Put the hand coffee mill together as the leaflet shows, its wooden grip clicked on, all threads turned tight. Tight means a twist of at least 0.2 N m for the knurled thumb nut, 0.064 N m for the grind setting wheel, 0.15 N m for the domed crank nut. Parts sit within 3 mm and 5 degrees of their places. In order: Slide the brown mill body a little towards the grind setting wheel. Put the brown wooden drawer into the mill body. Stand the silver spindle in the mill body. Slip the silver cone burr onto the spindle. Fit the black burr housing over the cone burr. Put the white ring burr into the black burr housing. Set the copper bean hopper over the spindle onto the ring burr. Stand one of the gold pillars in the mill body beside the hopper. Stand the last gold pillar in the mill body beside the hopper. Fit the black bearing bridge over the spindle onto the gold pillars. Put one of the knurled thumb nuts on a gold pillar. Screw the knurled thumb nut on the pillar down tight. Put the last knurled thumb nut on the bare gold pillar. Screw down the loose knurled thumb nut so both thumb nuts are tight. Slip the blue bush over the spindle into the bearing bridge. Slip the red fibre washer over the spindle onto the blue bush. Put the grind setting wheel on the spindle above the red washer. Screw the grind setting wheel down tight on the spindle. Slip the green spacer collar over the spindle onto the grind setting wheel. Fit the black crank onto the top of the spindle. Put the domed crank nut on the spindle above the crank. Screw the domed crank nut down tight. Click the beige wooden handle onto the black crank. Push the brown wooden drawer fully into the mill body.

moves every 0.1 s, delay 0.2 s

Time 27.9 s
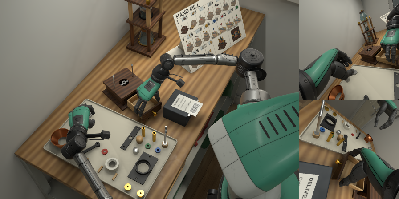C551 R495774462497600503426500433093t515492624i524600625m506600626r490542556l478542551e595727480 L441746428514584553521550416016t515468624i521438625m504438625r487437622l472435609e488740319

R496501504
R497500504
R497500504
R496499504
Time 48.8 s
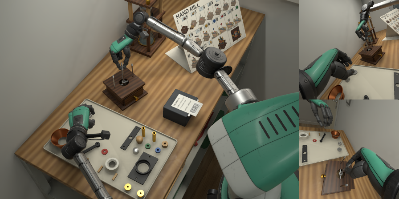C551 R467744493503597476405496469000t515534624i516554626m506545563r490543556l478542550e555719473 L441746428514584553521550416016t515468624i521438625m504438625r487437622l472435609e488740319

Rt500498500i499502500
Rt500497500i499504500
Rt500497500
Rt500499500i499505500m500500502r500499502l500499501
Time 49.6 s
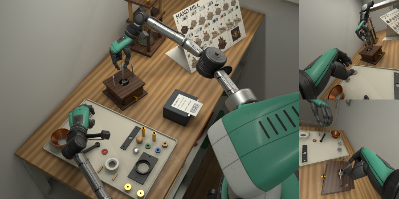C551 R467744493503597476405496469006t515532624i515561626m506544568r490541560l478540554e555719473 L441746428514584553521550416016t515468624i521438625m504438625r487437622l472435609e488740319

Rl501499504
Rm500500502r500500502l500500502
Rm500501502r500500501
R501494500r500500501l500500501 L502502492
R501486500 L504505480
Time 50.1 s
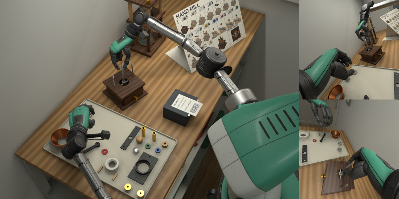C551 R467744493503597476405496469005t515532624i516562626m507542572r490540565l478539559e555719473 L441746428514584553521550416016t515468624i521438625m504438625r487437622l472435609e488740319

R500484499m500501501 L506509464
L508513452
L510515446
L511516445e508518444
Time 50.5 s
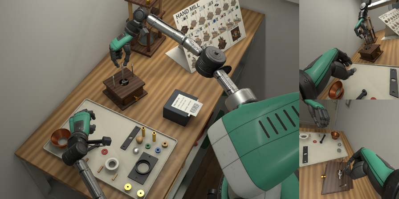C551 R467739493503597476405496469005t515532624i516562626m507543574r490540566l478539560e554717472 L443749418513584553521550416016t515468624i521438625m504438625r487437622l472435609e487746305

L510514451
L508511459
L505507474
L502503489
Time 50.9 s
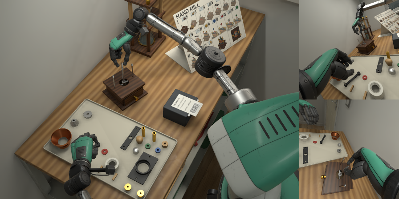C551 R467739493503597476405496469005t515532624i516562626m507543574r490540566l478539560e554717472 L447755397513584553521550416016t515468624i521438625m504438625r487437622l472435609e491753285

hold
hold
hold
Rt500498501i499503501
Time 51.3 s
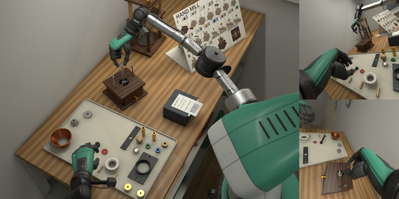C551 R467739493503597476405496469005t515532624i516562626m507543574r490540566l478539560e554717472 L448756392514584553521550416016t515468624i521438625m504438625r487437622l472435609e491754283

Rt500488502i499514502
Rt500473502i499530501
Rt500463499i500537498
Rt500468497i500529496
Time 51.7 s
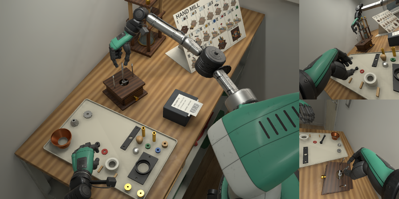C551 R467739493503597476405496469035t515514627i515584628m507543574r490540566l478539560e554717472 L448756392514584553521550416016t515468624i521438625m504438625r487437622l472435609e491754283

Ri501515496
Rt500492498
hold
Ri500499500
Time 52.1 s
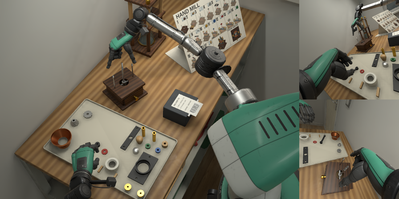C551 R467739493503597476405496469069t515489623i515602625m507543574r490540566l478539560e554717472 L447756392514584553521550416016t515468624i521438625m504438625r487437622l472435609e491754283

R498496498499501500500t500505501i499495500 L501500499
R495492495499503500500t500511501i499490500
R491493491499508500500t500512501i500493499
R489498489499514500500t500511499
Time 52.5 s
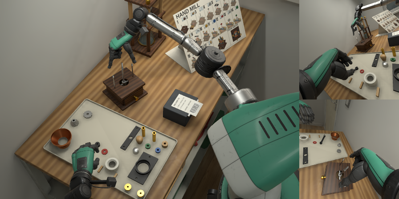C551 R466738492503597475404496471060t515494624i515594627m507543574r490540566l478539560e553717472 L448756392514584553521550416016t515468624i521438625m504438625r487437622l472435609e492754282

R487504487499518500500t500510493i500494490
R484508486499520501500t500512486i501489483
R482509484499520501500t501511484i501490484
R482509483499520501500t500504491i500498492
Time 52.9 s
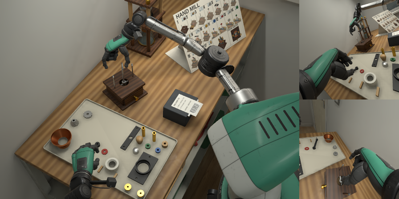C551 R460739487497597474400496494038t515509618i515582617m507543574r490540566l478539560e559719475 L448756392514584553521550416016t515468624i521438625m504438625r487437622l472435609e492754282

R482509482498520501500t500501497i500501500
R482510483498520501500t500503499i500498500m500500499r500500499l501500499e502498501 L500499500
R482510483499520501500t500502498i500498499m499500500r500499500l501500500
R482509483499520501500t500502499i500498499r500500499
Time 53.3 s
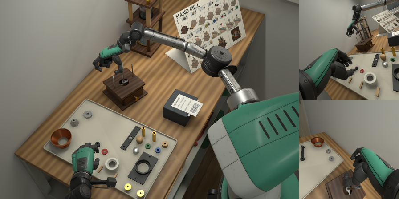C551 R452743480489596474403495522031t516515609i516579610m507543574r490540566l479539560e561719475 L448756392514584553521550416016t515468624i521438625m504438625r487437622l472435609e491754282

R482509482498520501500t500503499i500497499m500500498r500501498l500500498
R482510482498520501500t500505499i500496498m501500497r500500497
R482510482499520501500t500501499i500500499m500500501r500500501l500500501
R482509483499520501500t501498500i500502500l500500502
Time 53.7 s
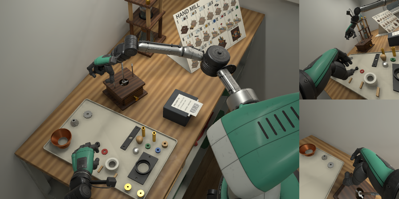C551 R444748473482595476413495548025t516519607i516575608m506543572r490540564l479539558e558718474 L448756392514584553521550416016t515468624i521438625m504438625r487437622l472435609e491754282

R482509482498520501500t500497500
R482510482498520501500t500498500
R482510482498520500500i500501500e476495484
R482510482498520500500e473494481
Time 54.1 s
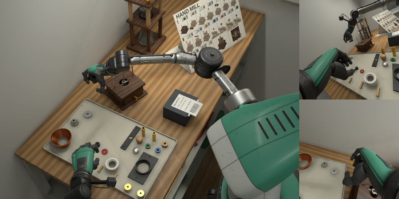C551 R436752466475595481430496571028t516517607i516576608m506543574r490540566l479539560e550717470 L448756392514584553521550416016t515468624i521438625m504438625r487437622l472435609e491754282

R482510482499520501500
R482511482499520501500
R481509482499520501500
R481509481498520500500
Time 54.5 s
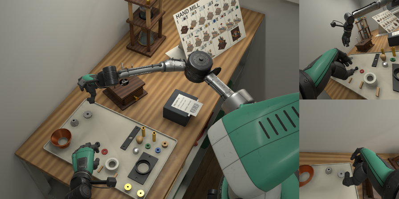C551 R427757459469594487456497590028t516517607i516577608m506543574r490540566l479539560e539716462 L448756392514584553521550416016t515468624i521438625m504438625r487437622l472435609e491754283

R482510481498520500500
R483511482499520501500
R484514484499519501500
R486518486499517500500
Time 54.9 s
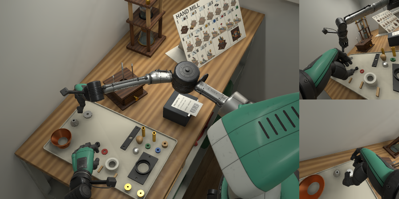C551 R421760453466594494479499598028t516517607i516577608m506543574r490540566l479539560e526718448 L448756392514584553521550416016t515468624i521438625m504438625r487437622l472435609e491754282

R490523489499512500500
R494528493500506500500
R497525498
R499518500e499505497
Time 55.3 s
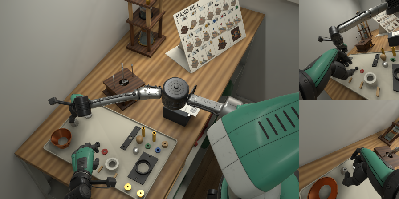C551 R416770448466594499497500600028t516517607i516577608m506543574r490540566l479539560e518723435 L447756392514584553521550416016t515468624i521438625m504438625r487437622l472435609e491754282

R500509500e500501499
hold
R501500499
hold
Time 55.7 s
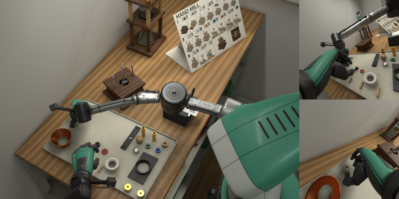C551 R415775448466594499497500600028t516517607i516577608m506543574r490540566l479539560e518725434 L448756392514584553521550416016t515468624i521438625m504438625r487437622l472435609e491753283

hold
R500504502
R500512505
R500522505
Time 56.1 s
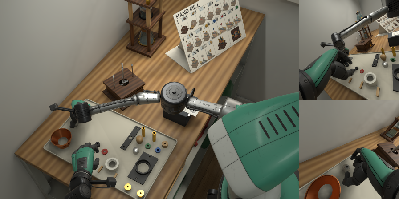C551 R416775448466594499497500600028t516517607i516577608m506543574r490540566l479539560e518725434 L448756392514584553521550416016t515468624i521438625m504438625r487437622l472435609e491754283

R499529504
R500526501 L500500500
R500516500
R500505500
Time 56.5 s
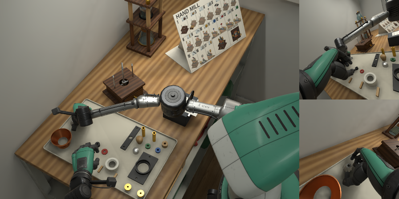C551 R415786450466594499497500600028t516517607i516577608m506543574r490540566l479539560e517730433 L448756392514584553521550416016t515468624i521438625m504438625r487437622l472435609e491754283

hold
hold
Rt500503500i500497500
Rt501505500i501495500
hold
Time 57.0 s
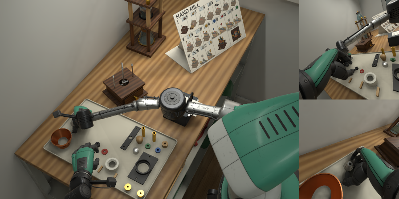C551 R415787450466594499497500600026t516518607i516576608m506543574r490540566l479539560e517731433 L448756392514584553521550416016t515468624i521438625m504438625r487437622l472435609e492754283

Rt501503500i501495500
Rt500502500i500495500
Ri500495500
Rt500501500i500495500
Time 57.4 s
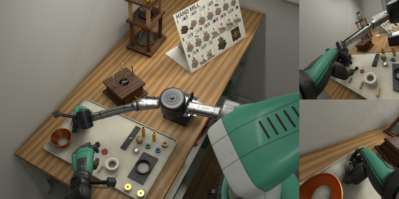C551 R415787450466594499497500600019t517522607i517570608m506543574r490540566l479539560e517731433 L448756392514584553521550416016t515468624i521438625m504438625r487437622l472435609e492754283

Rt501503500i500501500
Rt500502499i500498499l500500499
Rt500507497i501493497m500500497r500500497l500500498
Rt500510496i502488495l501500497
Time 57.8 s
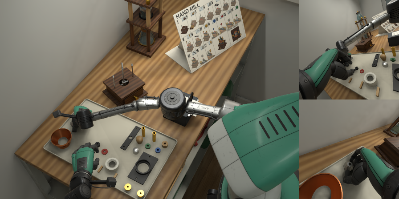C551 R415787450466594499497500600018t517523607i517569608m506543574r490540566l479539560e517731433 L448756392514584553521550416016t515468624i521438625m504438625r487437622l472435609e492754283

Rt501511496i502488495m501500497r500500497
Rt501512496i502487495m501500497r500500497l501501497
Rm500500497r500500497
Rt501510496i502488495m500500497r500500497l500500498
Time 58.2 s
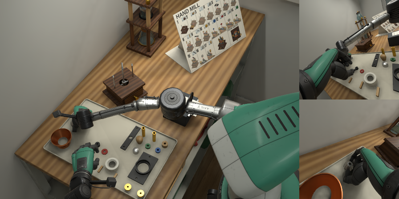C551 R415787450466594499497500600017t517523607i517569608m507543570r490540562l479540556e517731433 L448756392514584553521550416016t515468624i521438625m504438625r487437622l472435609e491754283

Rt501506498i502492497m500500497r500500497l500500498
Rt500505498i501493497m500500497l500500498
Rm500500497r500501497l500501498
Rm500500497l500501498
R501493500m500501498
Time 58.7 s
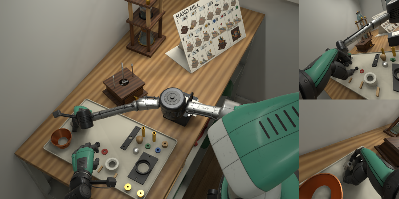C551 R415787450466594499497500600018t517523607i517568608m506543566r490540559l479540553e517731433 L448756392514584553521550416016t515468624i521438625m504438625r487437622l472435609e491754283

R501483500r499501499l500501499
R504468504
R509457508500498500500e510475522
R513456512500493500500t501506497i501492497m500501499r500502499
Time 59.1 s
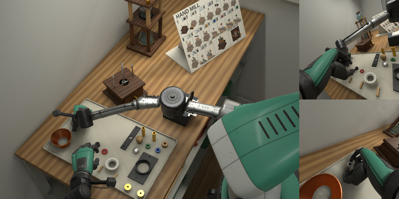C551 R416781450466594499497500600018t516523607i517568608m506544563r490542556l478541551e518728435 L447756392514584553521550416016t515468624i521438625m504438625r487437622l472435609e491754283

R516464514500486500500t501508497i502491496
R518473516500482500500t501509497i502490496
R521477519500481500500t501510496i502489495
R523478520500481500500t501512496i502487495
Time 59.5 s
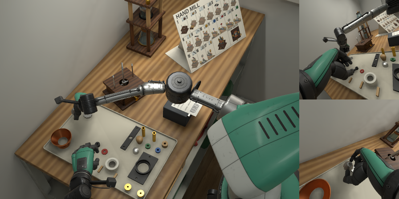C551 R421767455466594495484500599018t517523607i517568608m506545563r490543556l478542551e527720450 L448756392514584553521550416016t515468624i521438625m504438625r487437622l472435609e491754283

R524478521500480500500t501512495i502487494
R524480521500480500500
R524480522500481500500e535496526
R524481522500481500500e534496522
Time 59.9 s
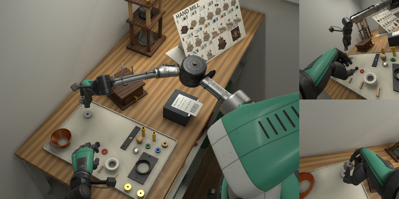C551 R431759462468594486457499590018t516523607i517568608m506545563r490543556l478542551e542718465 L448756392514584553521550416016t515468624i521438625m504438625r487437622l472435609e491754283

R524480522500481500500
R524480522500480500500
R524480521500480500500
R524480522500481499500
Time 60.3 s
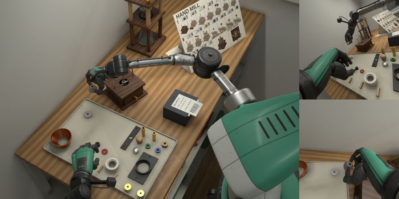C551 R442750472474594477432499573018t516523607i517568608m506545563r490543556l478542551e555717473 L448756392514584553521550416016t515468624i521438625m504438625r487437622l472435609e491754283

R524480521500481499500
R524480521500480500500
R524480521500480500500
R524481521500480500500
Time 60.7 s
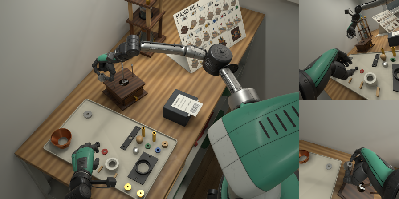C551 R451743479480594471416499555018t516523607i517568608m506545563r490543556l478542551e564718476 L448756392514584553521550416016t515468624i521438625m504438625r487437622l472435609e492754283

R524481520500480500500
R523483520500481500500
R521486518500481499500
R516495513501485499500
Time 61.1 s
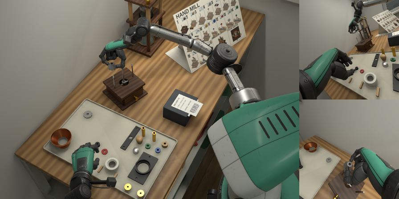C551 R461735487489594467404499530018t516523607i517568608m506545563r490543556l478542551e566718477 L448756392514584553521550416016t515468624i521438625m504438625r487437622l472435609e491754283

R512505509501491500500
R507510505500496500500
R504508503
R501504501
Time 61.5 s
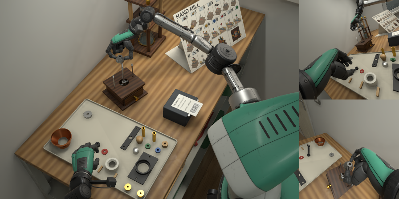C551 R467735492495594465401499512018t516523607i517568608m506545563r490543556l478542551e566718477 L448756392514584553521550416016t515468624i521438625m504438625r487437622l472435609e491754283

hold
R500500499
hold
hold
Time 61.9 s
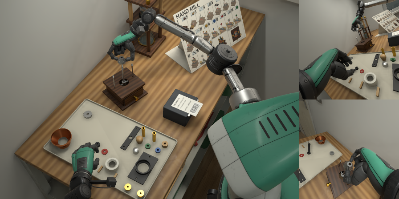C551 R468736493495594465401499511018t516523607i517568608m506545563r490543556l478542551e566719477 L448756392514584553521550416016t515468624i521438625m504438625r487437622l472435609e491754283

hold
R500500500
R500502500500500499500
R500504501
R500505501499500499500e499496500
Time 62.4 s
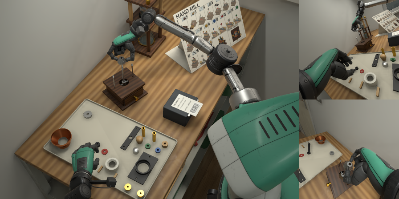C551 R468737493496594465401500511018t516523607i517568608m506545563r490543556l478542551e566719477 L448756392514584553521550416016t515468624i521438625m504438625r487437622l472435609e491754283

R500505500e501498500
R500503500500500500500
hold
hold
